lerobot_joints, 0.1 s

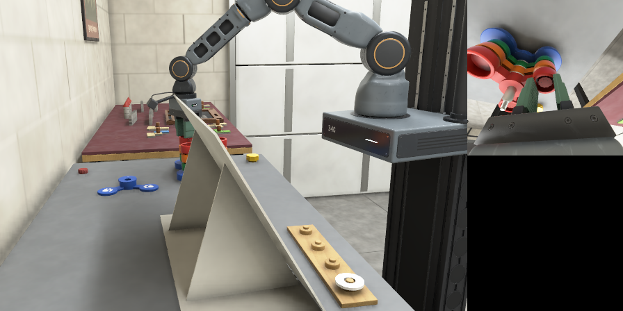R joints 28 54 76 0 50 -47, 548 -260 112, -1 0 -100, 32 -95 0, 30. Torso joints 594. Base. Camera 859 952 360, -34 -90 -25, -93 36 -1
{"j1.pos": 28.0, "j2.pos": 54.1, "j3.pos": 76.5, "j4.pos": -0.5, "j5.pos": 49.6, "j6.pos": -46.6, "grip.pos": 32, "t1.pos": 593.8, "forward.pos": 0.0, "left.pos": 0.0, "turn_left.pos": 0.0}

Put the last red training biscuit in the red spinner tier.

{"j1.pos": 28.2, "j2.pos": 53.6, "j3.pos": 76.2, "j4.pos": -0.7, "j5.pos": 50.5, "j6.pos": -47.7, "grip.pos": 44, "t1.pos": 593.9, "forward.pos": -0.2, "left.pos": 0.0, "turn_left.pos": 0.0}
